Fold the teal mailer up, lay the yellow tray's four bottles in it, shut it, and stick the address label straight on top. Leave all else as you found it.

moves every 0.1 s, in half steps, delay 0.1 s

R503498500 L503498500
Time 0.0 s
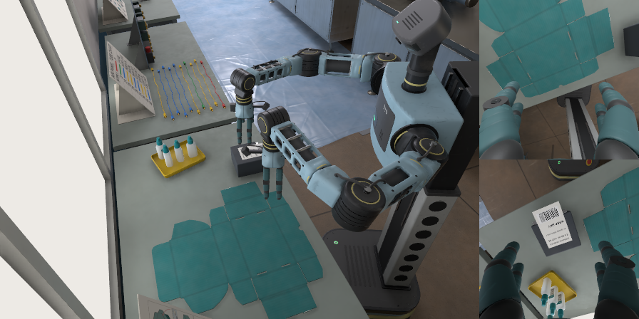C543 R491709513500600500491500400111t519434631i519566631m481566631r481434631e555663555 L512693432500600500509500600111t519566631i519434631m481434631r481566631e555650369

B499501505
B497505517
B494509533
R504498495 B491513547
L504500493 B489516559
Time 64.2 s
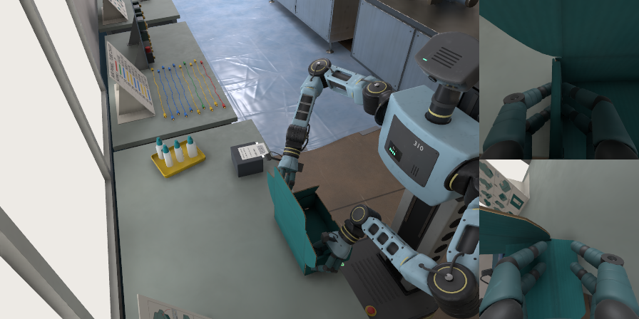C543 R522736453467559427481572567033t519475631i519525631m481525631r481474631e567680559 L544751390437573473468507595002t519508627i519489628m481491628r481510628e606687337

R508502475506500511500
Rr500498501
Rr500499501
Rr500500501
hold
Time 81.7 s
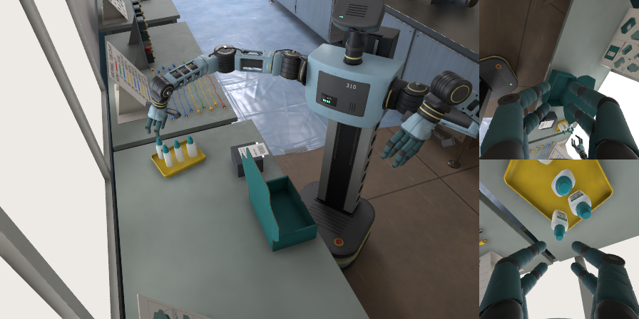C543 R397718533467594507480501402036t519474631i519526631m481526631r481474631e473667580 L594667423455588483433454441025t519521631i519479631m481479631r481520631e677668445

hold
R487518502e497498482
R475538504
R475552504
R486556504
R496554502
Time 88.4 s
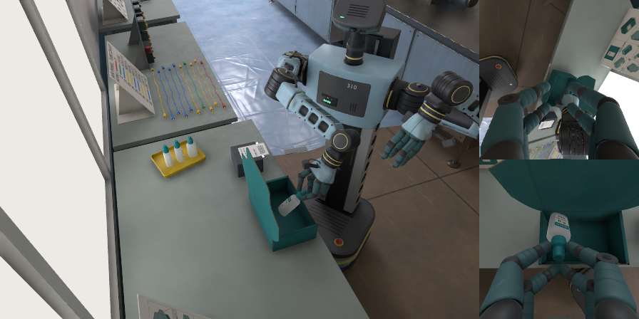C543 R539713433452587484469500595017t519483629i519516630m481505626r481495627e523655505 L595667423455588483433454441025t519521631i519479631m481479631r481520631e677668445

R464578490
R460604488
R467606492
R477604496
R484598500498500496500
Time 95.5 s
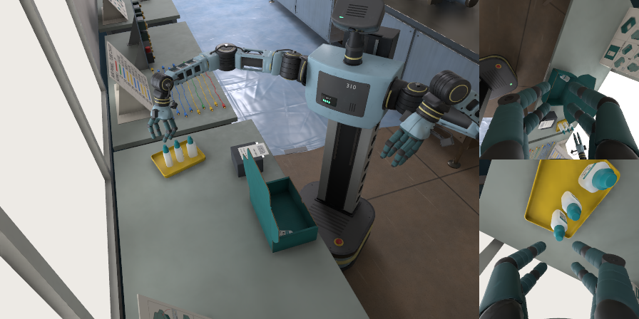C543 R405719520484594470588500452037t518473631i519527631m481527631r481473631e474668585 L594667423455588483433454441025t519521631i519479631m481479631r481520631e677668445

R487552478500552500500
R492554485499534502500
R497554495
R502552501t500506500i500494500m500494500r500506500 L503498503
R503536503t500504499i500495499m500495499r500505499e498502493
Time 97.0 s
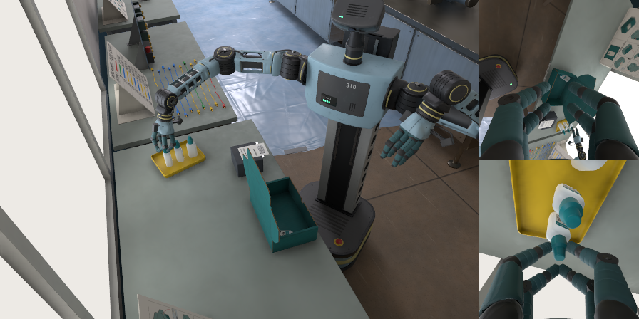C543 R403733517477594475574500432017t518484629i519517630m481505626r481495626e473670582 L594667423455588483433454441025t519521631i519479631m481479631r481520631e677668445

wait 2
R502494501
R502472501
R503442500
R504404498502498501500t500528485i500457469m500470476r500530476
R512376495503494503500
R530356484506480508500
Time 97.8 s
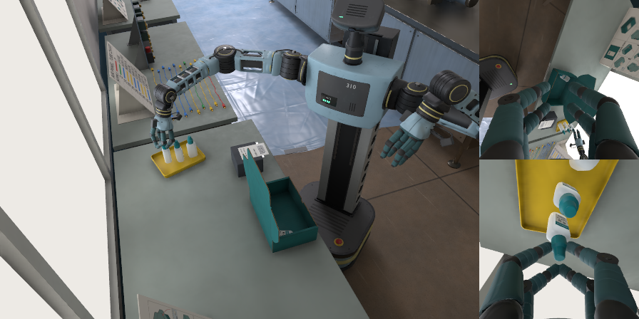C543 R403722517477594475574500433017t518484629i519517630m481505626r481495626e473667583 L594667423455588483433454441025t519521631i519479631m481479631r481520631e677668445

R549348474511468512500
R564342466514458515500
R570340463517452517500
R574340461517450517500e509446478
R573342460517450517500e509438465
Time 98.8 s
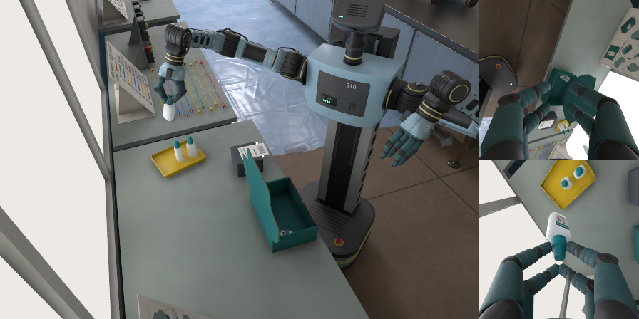C543 R429660502470593478595529490017t518484629i519517630m481505626r481495626e477645573 L594667423455588483433454441025t519521631i519479631m481479631r481520631e677668445

R641472422521444519500
R651492417523444520500e517468459
R655500415524442518500t501527486m500470477r500530477
R655502415524442518500
R655500415522442517500
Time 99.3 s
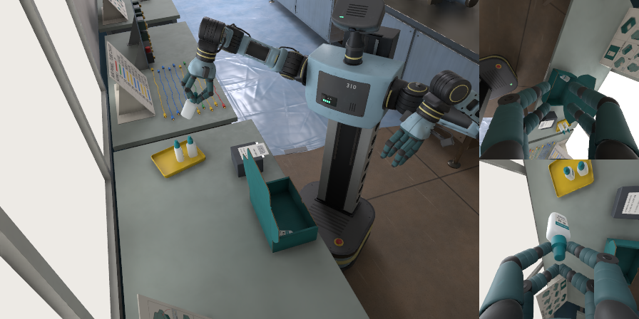C543 R459655485465592480586540533017t519484629i519517630m481505626r481495626e481638563 L594667423455588483433454441025t519521631i519479631m481479631r481520631e677668445

R656502414524444516500
R656502414525444517500
R656502414525444517500
R656502414525444517500e576468396
R655502415526444515500t499527487i500458470m500471478r500529478e596462400
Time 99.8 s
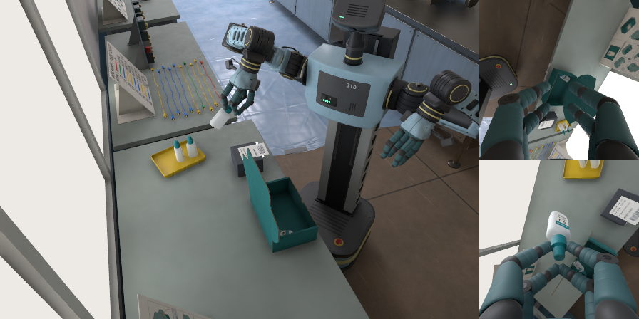C543 R491655467461590482559540570017t519483629i519517630m481505626r481495626e492631544 L594667423455588483433454441025t519521631i519479631m481479631r481520631e677668445

R655502415526444515500e611466404
R655502415526444515500
R653502417526444515500
R642516423526446515500t500526487i500460472m500472479r500528479
R623536433524450516500i500461473m500473480r500527480
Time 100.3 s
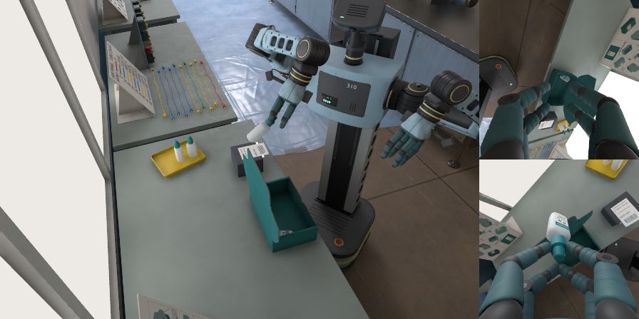C543 R523655449457589484522527594017t518483629i519516630m481505626r481495626e518627523 L594667423455588483433454441025t519521631i519479631m481479631r481520631e677668445

R581578457519456512500t501525488m500474481r500527481
R540618479516464509500
R511648494515468508500
R499660502515472508500
R500664503515472508500
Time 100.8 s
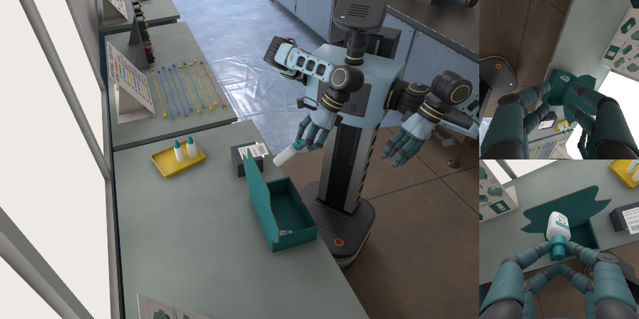C543 R536675441454587484492514599017t519483629i519516630m481505626r481495626e520635515 L594667423455588483433454441025t519521631i519479631m481479631r481520631e676668445

R503662505516474506500
R503656505516474506500t499524488i500462474r500526481
R500642506514476505500
R500604506510482504500
R499562504
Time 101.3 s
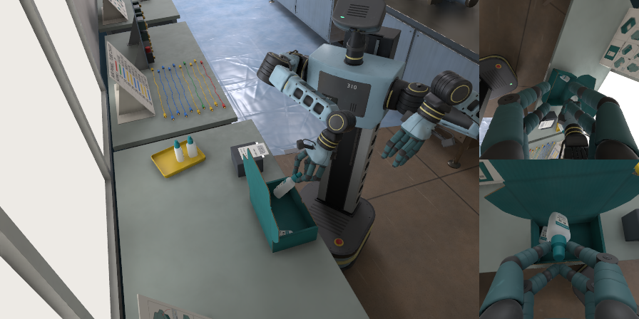C543 R536708441452587486474501596017t518483629i519516630m481505626r481495626e517647510 L594667423455588483433454441025t519521631i519479631m481479631r481520631e677668445

R500528503502494501500
hold
hold
hold
hold
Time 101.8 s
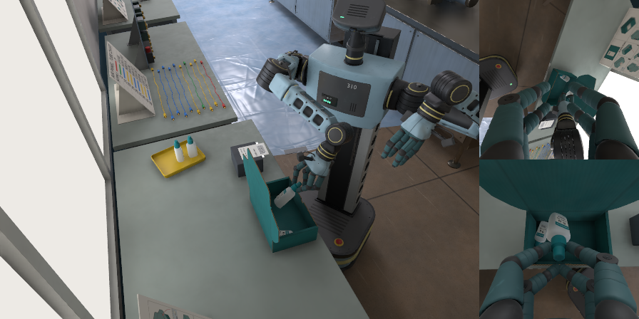C543 R536714441452586485470500595017t518483629i519516630m481505626r481495626e517648509 L594667423455588483433454441025t519521631i519479631m481479631r481520631e677668445

hold
R499498504
R498496506
hold
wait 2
R480538498
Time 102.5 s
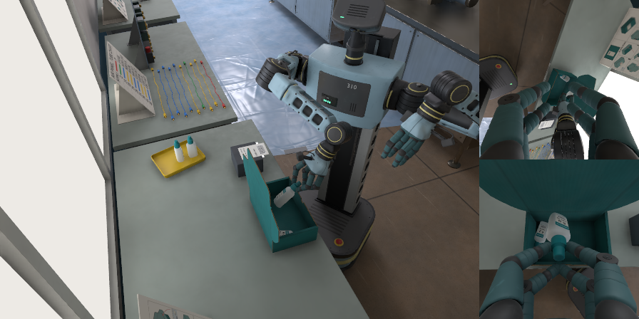C543 R536713442452586485470500595017t518483629i519516630m481505626r481495626e517648509 L594667423455588483433454441025t519521631i519479631m481479631r481520631e677668445

R464578492i500461473
R460604491
R470606495
R480602498
R487596499500500497500
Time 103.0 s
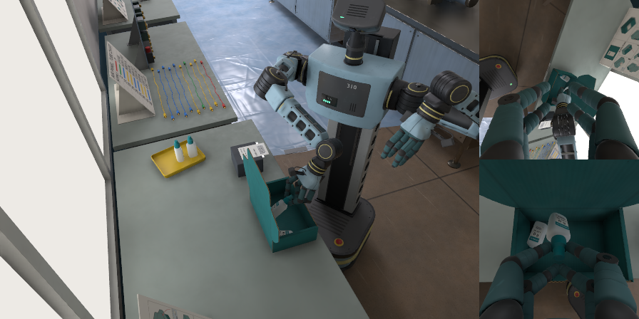C543 R529732440452587485470500595017t518483629i519516630m481505626r481495626e515658507 L594667423455588483433454441025t519521631i519479631m481479631r481520631e677668445

R497576503504500480500
R506554505510500461500
R510536506515500447500
R512530508516500442500
R509530505516500442500
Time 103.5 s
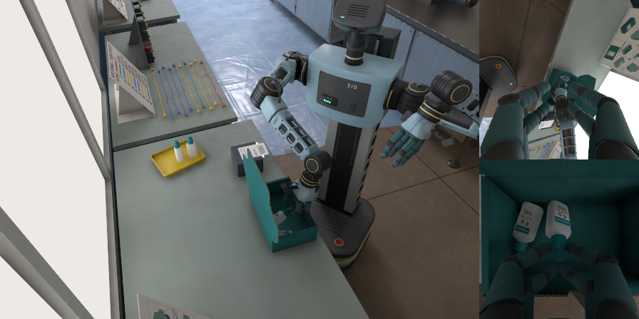C543 R531744440475597492470500595017t518483629i519516630m481505626r481495626e509667508 L594667423455587483433454441025t519521631i519479631m481479631r481520631e677668445

R506532505515500449500
R505536504510500464500
R505536504506500478500t500519492i499468481m500479486r500521486
R502526504502500489500t500507498i500488496m500492496r500508496
Rt500486504i500518506m500510502r500490502
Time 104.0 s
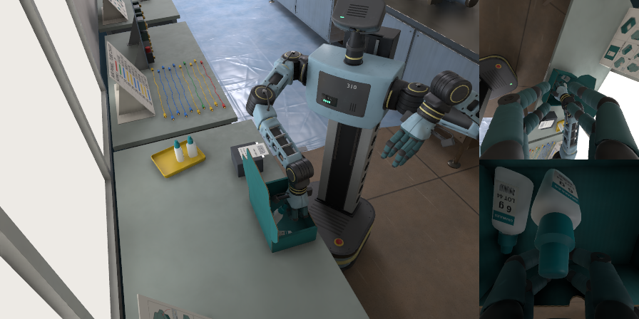C543 R533752441499600500470500595000t518491627i519502624m481505626r481495627e506675510 L594667423455588483433454441025t519521631i519479631m481479631r481520631e677668445

R500504503i500520507m500514503r500486503
Rt500489503i500518505m500515503r500485503
Rt500494502m500512503r500488503
Ri500505501
hold
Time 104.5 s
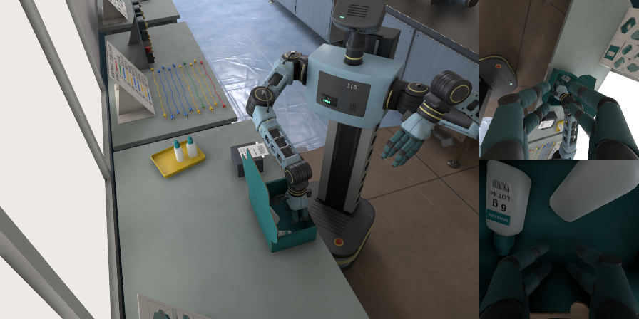C543 R533752441500600500470500595029t518477631i519522630m481521630r481479630e506675510 L594667423455588483433454441025t519521631i519479631m481479631r481520631e677668445

R500490503499500502500t501497500i500504501m500505501r500495501
R502450504498500509500
R503406505494500519500t500497500i500503500m500504500r500496500
R504378517488506535500
R499374534482518545500t500499500
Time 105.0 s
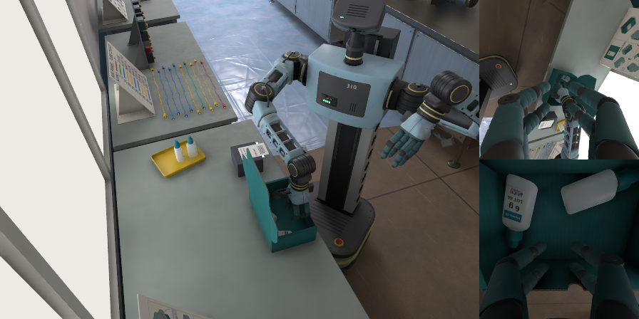C543 R533740441491600497471501596036t518474631i519526631m481526631r481474631e505667510 L594667423455588483433454441025t519521631i519479631m481479631r481520631e677668445

R473388570477546535500m500501500
R444404606473572516500
R423416630470590498500
R413422642470598489500
R411426643469600486500
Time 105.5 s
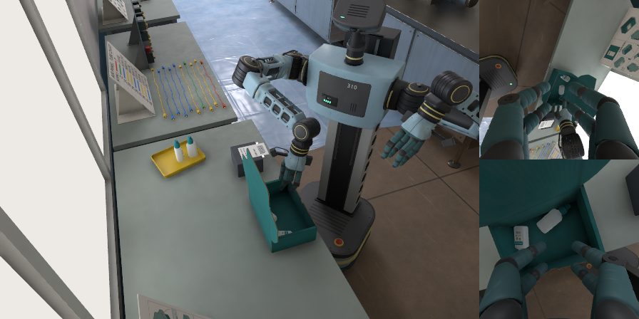C543 R522720461474596487517518597037t519473631i519526631m481526631r481474631e491649527 L594667423454587483433454441025t519521631i519479631m481479631r481520631e677668445

R408432640471600485500e422466661
R393454630472594483500
R375476621474590485500
R360494614475586483500
R354500611476584484500
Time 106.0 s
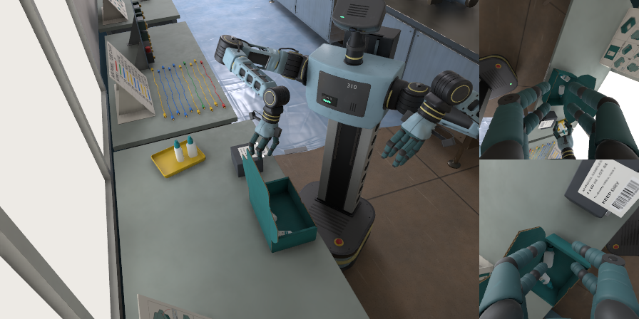C543 R499711487475595482575530559037t519473631i519526631m481526631r481474631e476649563 L594667423454587483433454441025t519521631i519479631m481479631r481520631e677668445

R354502608476582484500
R356504603476580484500
R360508590479574484500
R359514576481568486500
R360518566482564487500
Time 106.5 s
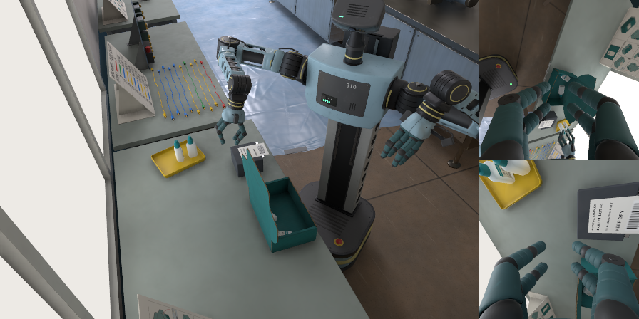C543 R469711506477595479597525506037t519473631i519526631m481526631r481474631e476665593 L594667423454587483433454441025t519521631i519479631m481479631r481520631e677668445

R359518560482562487500
R359518560482560487500
R361516561482560487500
R359518563482560487500
R361518561482560487500
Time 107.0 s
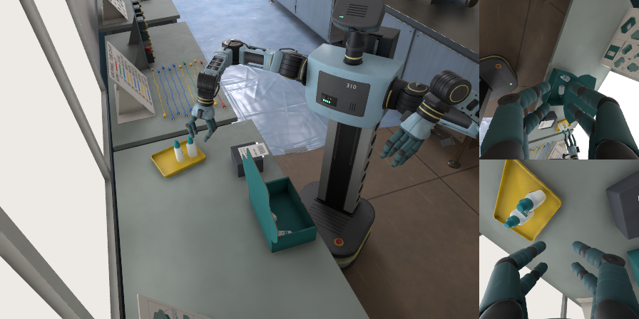C543 R440715517477595477592513462037t519473631i519526631m481526631r481474631e480671602 L594667423455588483433454441025t519521631i519479631m481479631r481520631e677668445

R363516558484558488500
R376514553485554490500
R409510540489540491500
R445506526494524495500
hold
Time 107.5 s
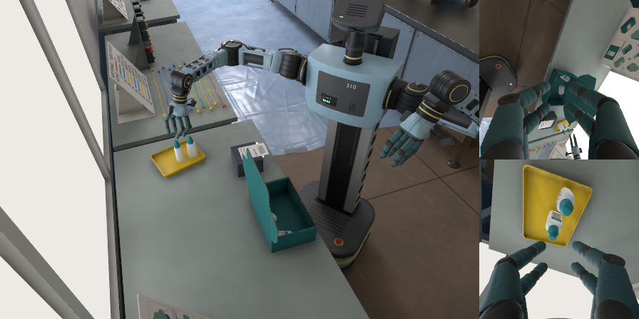C543 R417718526478594475575500434037t519473631i519526631m481526631r481474631e478670599 L594667423455588483433454441025t519521631i519479631m481479631r481520631e677668445

R491500508499504502500
hold
hold
hold
hold
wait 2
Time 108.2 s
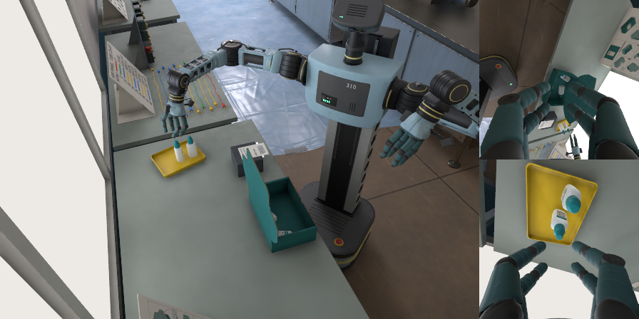C543 R416718527477594475574500433037t519473631i519526631m481526631r481474631e479670599 L594667423455588483433454441025t519521631i519479631m481479631r481520631e677668445

R506500500
hold
hold
hold
R497518497487526518500
R491536495475546531500
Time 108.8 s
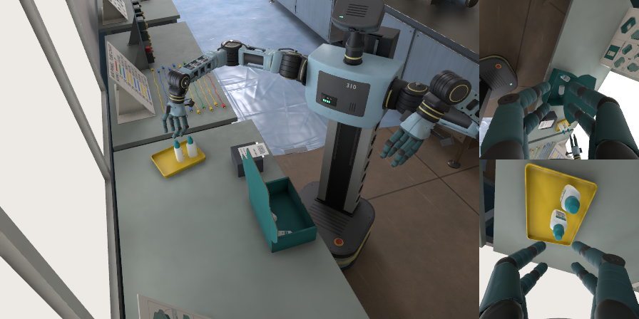C543 R416719527474593475572501430037t519473631i519526631m481526631r481474631e479671600 L594667423455588483433454441025t519521631i519479631m481479631r481520631e677668445

R494550495472548534500
R498552496476534524500
R501554496485518514500
R503552497t500506500i500494500m500495500r500505500
R503538500t500502500i500498500m500499500r500502500
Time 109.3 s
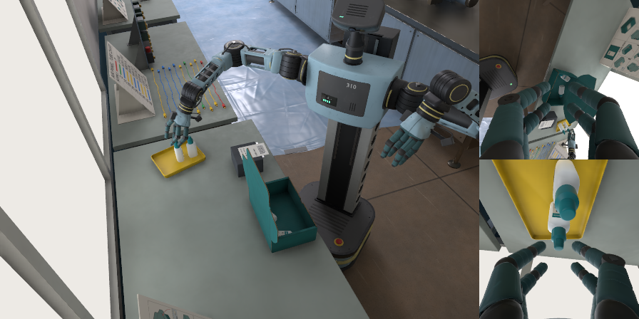C543 R414730526453583471553500415035t519474631i519526631m481526631r481474631e482674606 L594667423455588483433454441025t519521631i519479631m481479631r481520631e677668445

Rt500505499i500493499m500493499r500507499
Rt500505500i500495500m500496500r500504500
Rr500504500
Rt500504501i500496501m500497501r500503501
Rt500504500i500496500m500496500r500504500
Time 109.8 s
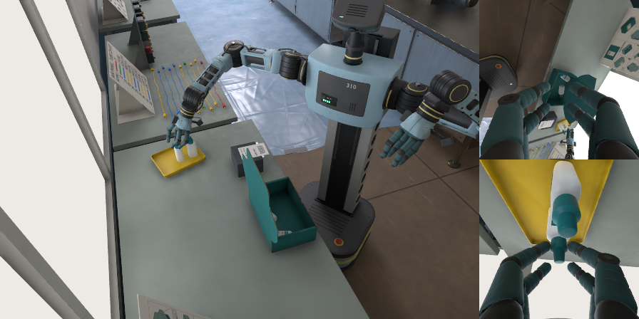C543 R415732526453583471553500415022t519481631i519519631m481520631r481480631e482675606 L594667423455588483433454441025t519521631i519479631m481479631r481520631e677668445

Rt500500499i500501500m500496500r500504500
Rt500503499i500497499m500498499r500502499
Rt500506498i500491497m500494498r500506498
Rt500509497i500486495m500490496r500510496
Rt500509497i500485495m500490496r500510496
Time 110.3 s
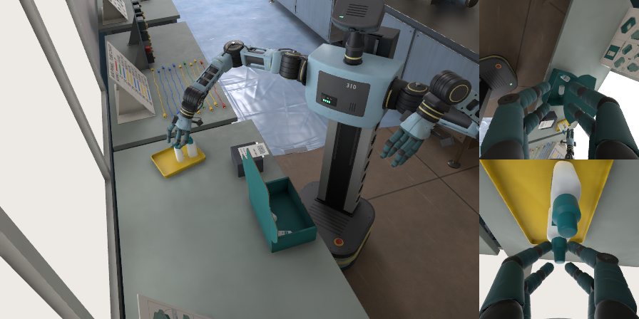C543 R414732526453583471553500415019t519483631i519518631m481514629r481487629e482675606 L594667423455588483433454441025t519521631i519479631m481479631r481520631e677668445

Rt500509497m500492497r500508497
Rm500496499
R502494501r500502500
R502472501
R502442501
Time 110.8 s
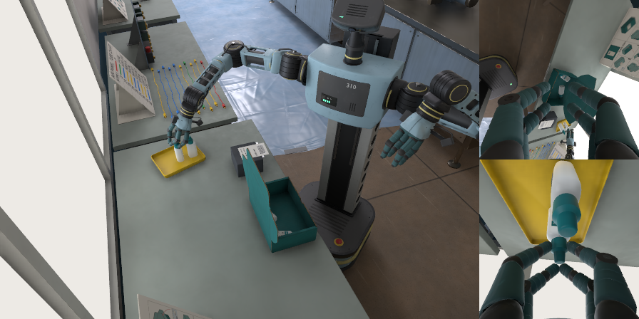C543 R414731526453583471553500415018t519483631i519518631m481507627r481493627e482675606 L594667423455588483433454441025t519521631i519479631m481479631r481520631e677668445

R504402501502496501500
R510372504503492503500
R527348508512478505500
R545338513519464506500
R556332518525452508500
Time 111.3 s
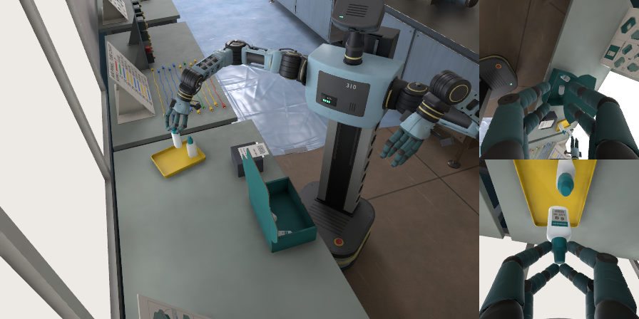C543 R418706527454584470561505421018t519483631i519518631m481507627r481493627e483673607 L594667423455588483433454441025t519521631i519479631m481479631r481520631e677668445

R562330520526448510500
R562328520525446511500
R565332517525444511500
R574352504528436511500
R590380483531426514500
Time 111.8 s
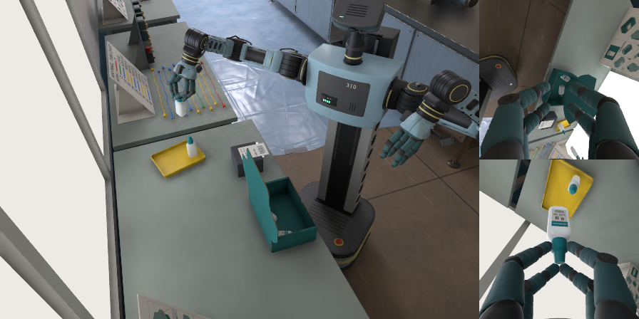C543 R431671530460586468585523453018t519483631i519518631m481507627r481493627e481668604 L594667423455588483433454441025t519521631i519479631m481479631r481520631e677668445

R612422452535410518500e486454461
R630460425538396523500e488452460
R642484409538386526500
R648496401538382526500
R650500400536380526500
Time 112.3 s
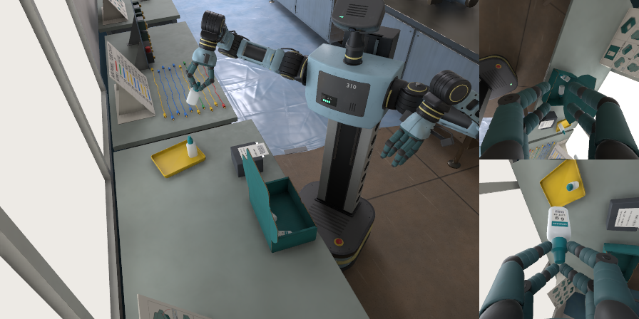C543 R456662516469589466587541527018t519483631i519518631m481507627r481493627e478659595 L594667423455588483433454441025t519521631i519479631m481479631r481520631e677668445

R651500398533378526500
R651500398527378527500e494446422
R651500398524376527500
R651500398520376528500
R651502398516376527500
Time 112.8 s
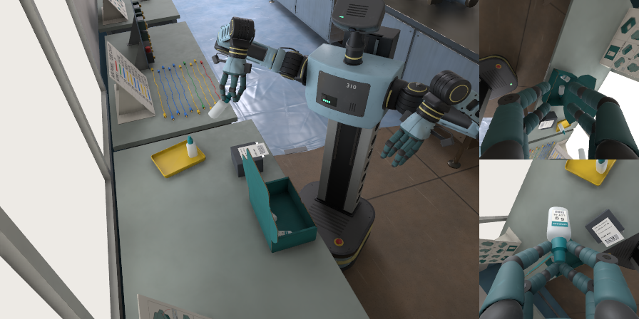C543 R487661494482592464524540589018t519483631i519518631m481507627r481493627e477648578 L594667423455588483433454441025t519521631i519479631m481479631r481520631e677668445

R651502398512376529500
R647506400509376529500e523464387
R627528407506380529500e520482398
R601558416503388527500e512506414
R563598428500396524500e496536438
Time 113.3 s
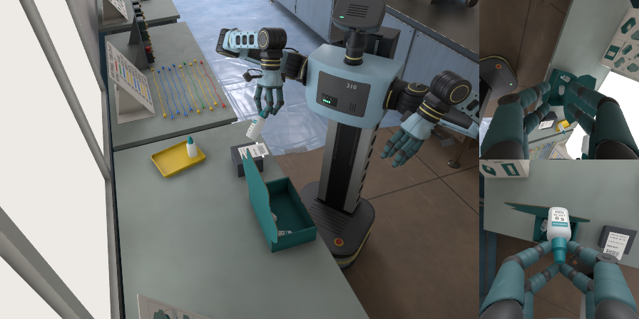C543 R515665474495592462441528575018t519483631i519518631m481507627r481493627e480642556 L594667423455588483433454441025t519521631i519479631m481479631r481520631e677668445

R533630438497404524500e485556457
R514650445494408522500e480570469
R507658450493412523500
R507660450490412523500
R507660450490414523500
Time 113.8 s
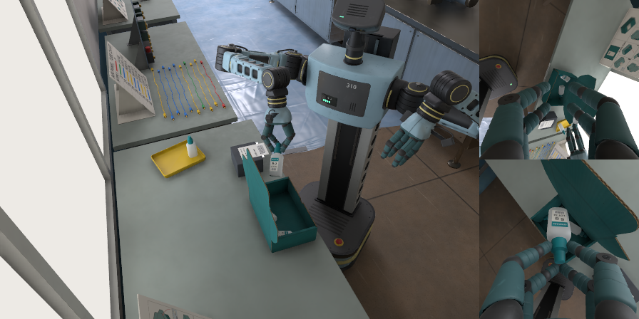C543 R520695461505591460403515521018t519483631i519518631m481507627r481493627e477655548 L594667423455588483433454441025t519521631i519479631m481479631r481520631e677667445

R507656450489416525500
R506644454489422522500
R504606469490442518500
R502564483492464509500
R501530496
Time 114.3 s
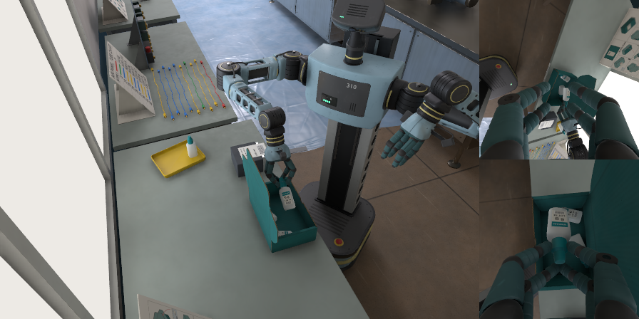C543 R521720452513590459404501473018t519483631i519518631m481507627r481493627e477667542 L594667423455588483433454441025t519521631i519479631m481479631r481520631e677667445

hold
Rt500508498i500485495
hold
hold
hold
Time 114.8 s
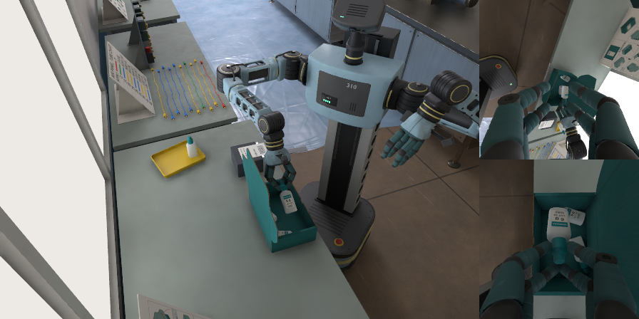C543 R521722452514590458405501470018t519483631i519517631m481507627r481493627e477668542 L594667423455588483433454441025t519521631i519479631m481479631r481520631e677667445

hold
hold
R499500504
hold
hold
R499498502
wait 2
R500536503i500487495m500501500r500499500e502508494
R502572501t500507498i500488496
R500602500i500489496m500502501r500498501
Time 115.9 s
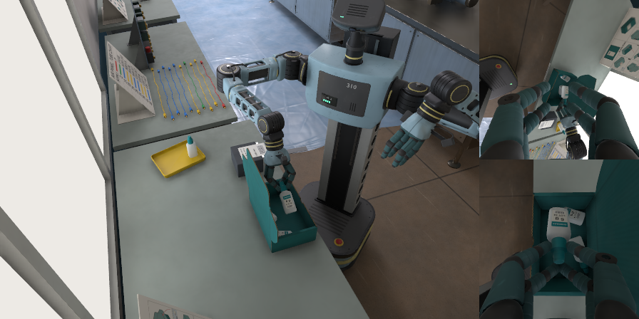C543 R521725452513590458405500470018t519483631i519517631m481508627r481493627e477669542 L594667423455588483433454441025t519521631i519479631m481479631r481520631e677668445

R499606502i500490496
R498586509503500503500t500506498m500502501r500498501
R497562516510500504500
R494542522520500507500
R494532524530500511500r500499500
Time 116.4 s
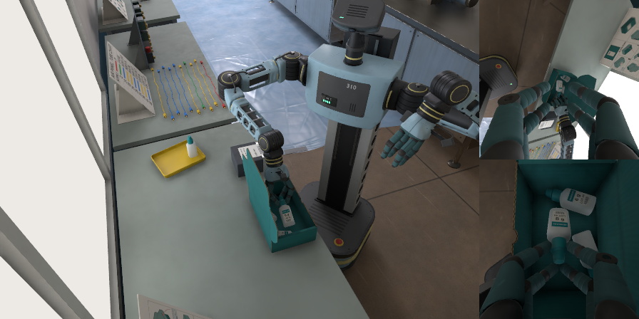C543 R520743453512591461404500470019t519482631i519517631m481510628r481491628e478676540 L594667423455588483433454441025t519521631i519479631m481479631r481520631e677668445

R494530524536500513500
R494530524539500513500i500491497m500501500
R494532522538500512500
R494530519533502511500
R489522509522508509500
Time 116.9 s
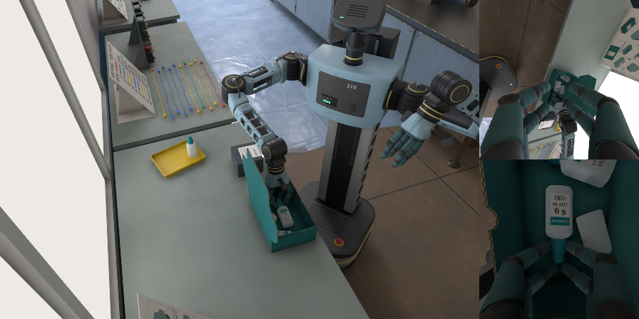C543 R519750458504599486404500470018t519483631i519517631m481511628r481490628e483676531 L594667423455588483433454441025t519521631i519479631m481479631r481520631e677668445

R482512503512516508500
R479504497503520505500t500504499i500494498m500503501r500497501
R477500496500522506500t500503499i500495498r500496501
R483500498499516504500m500503501
R492500501499508502500
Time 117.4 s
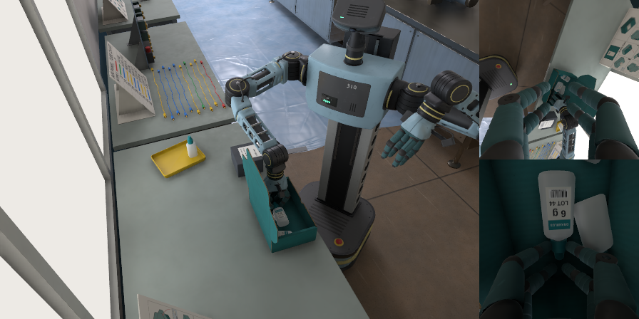C543 R515752458499600493402497481018t519483631i519517630m481513629r481488629e485676529 L594667423455588483433454441025t519521631i519479631m481479631r481520631e677668445

R504500501502490494500i500495499
R513498501506476487500
R520498502509466481500
R521500503509462478500
R523500504507460477500
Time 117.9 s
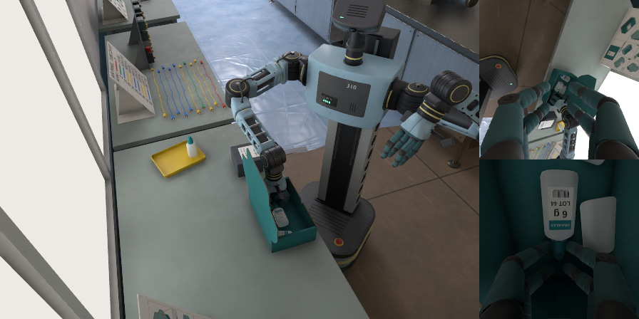C543 R517752458506600497405505471018t519483631i519517631m481514629r481486629e485678528 L594667423455588483433454441025t519521631i519479631m481479631r481520631e677668445

R520500504504462477500
R516500503503472481500
Rt500502500i500496499
Rt500501500i500499500
R500498503t500499500i500501500m500501500r500499500
